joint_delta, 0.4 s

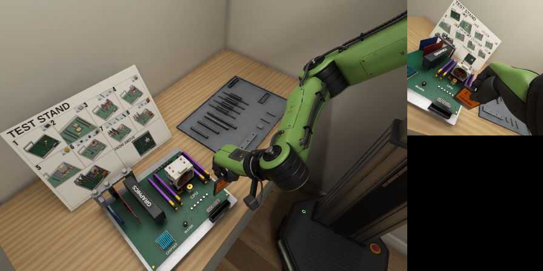R joints -3 41 97 -106 100, 347 -512 176, -7 -9 -99, -22 -97 10, 2, tips 15 38 125, 23 56 126, 5 54 125, -10 43 56. Torso joints 904. Base. Camera 637 -396 730, -53 -33 -78, -53 85 0

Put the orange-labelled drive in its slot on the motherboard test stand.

R567459432530471498t500519493i499491496m500489494r500500500 B500500500
